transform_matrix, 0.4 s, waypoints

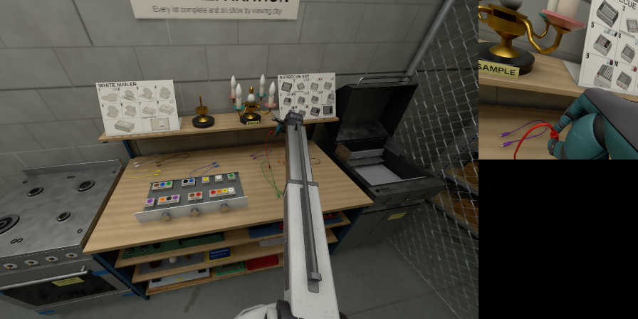R 896 -285 299, 28 25 -93, 85 -51 12, 0, tips 13 39 122, 16 62 122, 6 34 78, -8 30 70, -17 31 63. Base. Camera 39 150 825, 77 -18 -61, -23 -97 0
matrix: 0.437 0.854 0.281 0.896 0.825 -0.505 0.252 -0.285 0.358 0.122 -0.926 0.299; gripper: 0.000; thumb: 0.013 0.039 0.122; index: 0.016 0.062 0.122; middle: 0.006 0.034 0.078; ring: -0.008 0.030 0.070; little: -0.017 0.031 0.063
base: 0.000 0.000 0.000

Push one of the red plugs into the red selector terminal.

matrix: 0.626 0.704 0.336 0.896 0.625 -0.710 0.324 -0.285 0.466 0.007 -0.885 0.343; thumb: 0.013 0.049 0.119; index: 0.017 0.054 0.121; middle: 0.007 0.033 0.073; ring: -0.008 0.029 0.065; little: -0.016 0.031 0.059
